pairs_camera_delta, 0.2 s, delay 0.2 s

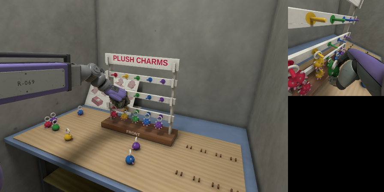R -118 42 900, 0 72 69, 99 7 -8, 31, tips 15 21 122, 24 67 123, 6 67 123, -8 28 65, -17 31 57. Base. Camera 515, 4 -95 -30

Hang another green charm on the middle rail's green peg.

position x=+56 y=-8 z=-15 rotation rx=-0.1 ry=+8.4 rz=+2.9 grip=-15 thumb thumb_x=+1 thumb_y=+13 thumb_z=-3 index index_x=-1 index_y=-6 index_z=-1 middle middle_x=+0 middle_y=-5 middle_z=-2 ring ring_x=+0 ring_y=+0 ring_z=-1 little little_x=+0 little_y=+0 little_z=+0 | base forward=+0 left=+0 turn_left=+0.0
